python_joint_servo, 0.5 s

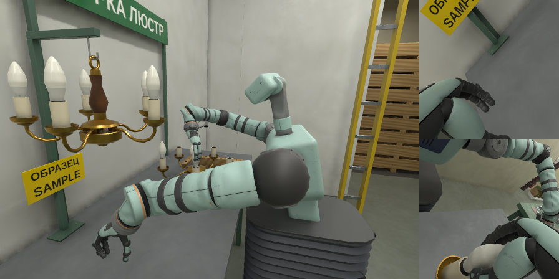R joints 109 43 -66 95 151 -84 -19, 433 43 211, 0 0 -100, -47 88 0, 28, tips 13 19 104, 20 60 105, 5 60 105. L joints 46 114 -50 108 104 -37 30, 498 482 86, 0 -1 -100, -100 0 0, 45, tips 12 -10 104, 20 -68 105, 6 -68 105. Torso joints 153. Base. Camera 162 852 498, 25 -94 -24, -97 -26 2
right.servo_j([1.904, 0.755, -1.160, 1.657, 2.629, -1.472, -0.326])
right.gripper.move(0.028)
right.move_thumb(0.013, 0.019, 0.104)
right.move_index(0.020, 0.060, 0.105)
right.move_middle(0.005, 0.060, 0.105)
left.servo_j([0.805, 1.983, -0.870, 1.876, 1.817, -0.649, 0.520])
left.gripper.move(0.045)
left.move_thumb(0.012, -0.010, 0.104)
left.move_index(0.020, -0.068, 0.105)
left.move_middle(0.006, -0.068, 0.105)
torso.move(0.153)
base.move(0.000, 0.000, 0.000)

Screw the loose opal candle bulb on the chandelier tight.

right.servo_j([2.216, 0.935, -1.500, 2.029, 1.960, -0.962, 0.789])
right.gripper.move(0.013)
right.move_thumb(0.014, 0.037, 0.099)
right.move_index(0.019, 0.051, 0.103)
right.move_middle(0.005, 0.051, 0.103)
left.servo_j([0.806, 1.982, -0.869, 1.874, 1.820, -0.651, 0.518])
left.move_thumb(0.012, -0.011, 0.104)
left.move_index(0.020, -0.069, 0.105)
left.move_middle(0.005, -0.068, 0.105)
